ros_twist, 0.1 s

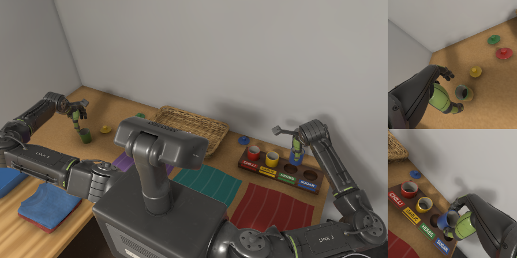R 564 -197 140, 1 -1 -100, 96 28 1, 42, tips 15 17 125, 24 72 125, 7 74 125, -10 43 56, -22 42 51. L 333 683 112, 0 0 -100, -85 -52 0, 72, tips 15 -3 124, 24 -90 126, 6 -90 125, -10 -40 66, -21 -39 60. Base. Camera -290 -307 971, 63 41 -66, 51 -86 -5

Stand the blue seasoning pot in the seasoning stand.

right_twist: {linear: {x: 0.022, y: -0.162, z: -0.010}, angular: {x: 0.00, y: 0.00, z: 0.00}}
right_gripper: {position: 0.027}
right_thumb: {thumb_x: 0.000, thumb_y: 0.000, thumb_z: 0.000}
right_index: {index_x: 0.000, index_y: 0.000, index_z: 0.000}
right_middle: {middle_x: 0.000, middle_y: 0.000, middle_z: 0.000}
right_ring: {ring_x: 0.000, ring_y: 0.000, ring_z: 0.000}
right_little: {little_x: 0.000, little_y: 0.000, little_z: 0.000}
left_twist: {linear: {x: 0.000, y: 0.000, z: 0.000}, angular: {x: 0.00, y: 0.00, z: 0.00}}
left_gripper: {position: 0.072}
left_thumb: {thumb_x: 0.000, thumb_y: 0.000, thumb_z: 0.000}
left_index: {index_x: 0.000, index_y: 0.000, index_z: 0.000}
left_middle: {middle_x: 0.000, middle_y: 0.000, middle_z: 0.000}
left_ring: {ring_x: 0.000, ring_y: 0.000, ring_z: 0.000}
left_little: {little_x: 0.000, little_y: 0.000, little_z: 0.000}
cmd_vel: {linear: {x: 0.000, y: 0.000}, angular: {z: 0.00}}
